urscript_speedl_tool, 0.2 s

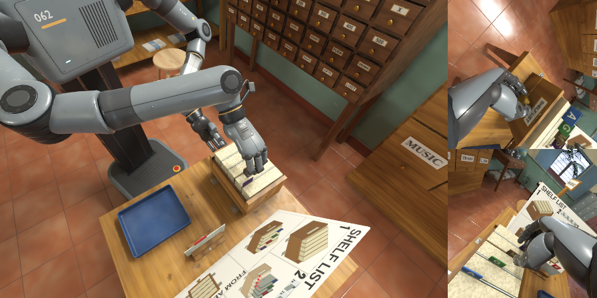R 80 490 300, 5 100 -7, 57 -8 -82, 28, tips 17 24 124, 25 69 125, 6 69 124, -15 70 121. L 9 600 427, 57 1 -82, -24 -95 -18, 23, tips 16 -28 124, 25 -67 125, 6 -67 124, -14 -66 121. Camera 661, 1 82 57, 100 -2 0

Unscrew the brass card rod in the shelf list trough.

speedl(in_tool([0.000, 0.000, 0.000, 0.00, 0.00, 0.00]), a=5) # right
rq_move(180) # right
set_thumb([0.000, 0.000, 0.000]) # right
set_index([0.000, 0.000, 0.000]) # right
set_middle([0.000, 0.000, 0.000]) # right
set_ring([0.000, 0.000, 0.000]) # right
speedl(in_tool([0.004, -0.001, -0.003, 0.03, -0.01, -0.07]), a=5) # left
rq_move(215) # left
set_thumb([0.000, -0.013, 0.000]) # left
set_index([-0.001, 0.019, 0.000]) # left
set_middle([0.000, 0.015, 0.000]) # left
set_ring([0.002, 0.019, 0.000]) # left
